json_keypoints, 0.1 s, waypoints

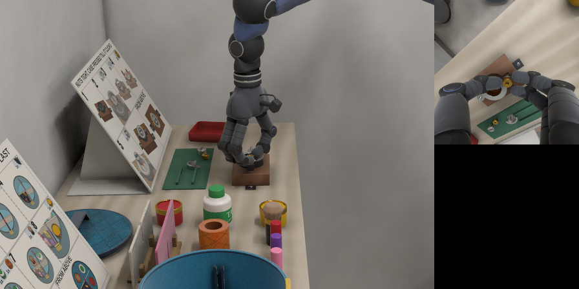R 718 -289 854, 0 0 -100, 56 83 0, 16, tips 0 -20 159, 15 18 160, -15 18 160. Base. Camera 495 1182 1459, 19 -92 -36, -98 -18 -5
{"arm": {"points": [718.5, -288.2, 973.8, 708.1, -303.5, 853.9, 728.0, -273.8, 853.7], "thumb": [0.0, -19.8, 158.9], "index": [15.2, 18.5, 159.8], "middle": [-15.2, 18.5, 160.3]}, "base": [0.0, 0.0, 0.000]}

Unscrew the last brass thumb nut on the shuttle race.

{"arm": {"points": [718.5, -288.7, 972.9, 701.2, -295.5, 853.0, 734.2, -281.7, 852.8], "thumb": [0.0, -20.3, 159.0], "index": [15.2, 18.9, 159.9], "middle": [-15.2, 18.3, 160.3]}, "base": [-0.3, 0.6, 0.000]}
